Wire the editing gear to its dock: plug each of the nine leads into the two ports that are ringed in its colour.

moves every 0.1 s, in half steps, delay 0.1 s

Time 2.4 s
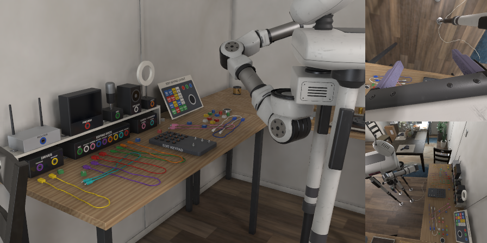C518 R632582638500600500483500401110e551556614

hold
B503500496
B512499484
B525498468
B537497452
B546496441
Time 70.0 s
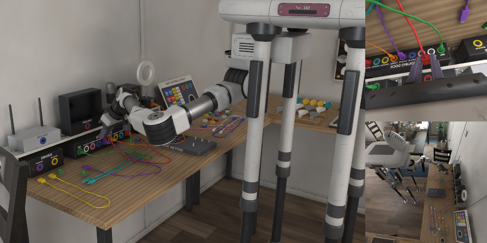C518 R421640638452582530447500415019e487600539

R476448536500506500500e470468530
R462486537500504500500e472488538
R459512532e478502536
R463526524e483508533
R472522519
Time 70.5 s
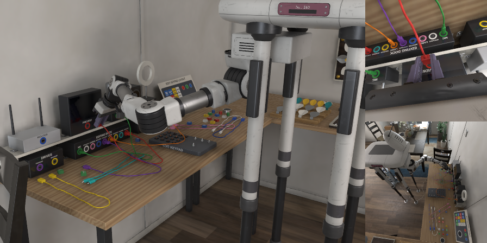C518 R413637647453582531445500417019e480596547

R485512510
R495504503
hold
hold
R490502507
R479502512
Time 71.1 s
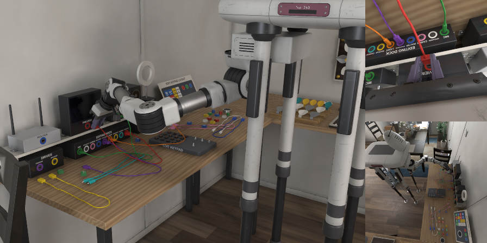C518 R410638648453582531445500417019e479597550

R476502514
R480502513
R482502512501500502500
R480500513
R475500517502500503500
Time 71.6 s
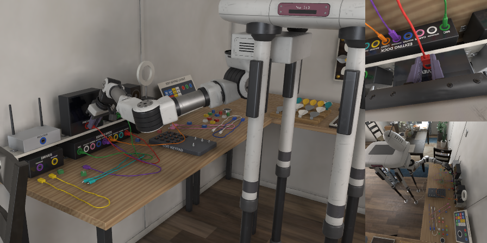C518 R405639651453582532445500417019e477597554

R472500519503500505500
R477500516e495498511
hold
hold
R488500508503500505500
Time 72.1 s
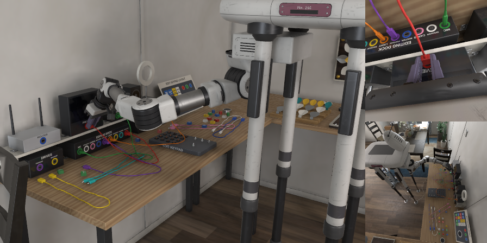C518 R404639652454583531445500417019e476596556

R497500502502502503512
R498500501
hold
hold
R502496499
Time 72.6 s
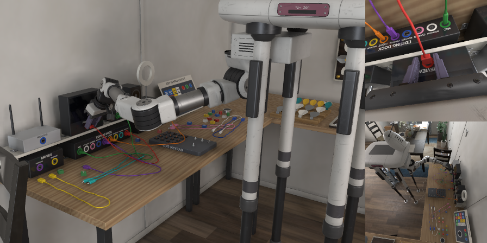C518 R404639652453583532444500417031e477596555

R510482493
R519464485
R529446476500498500500e508470468
R538438467500494500500
R534458443500476500500
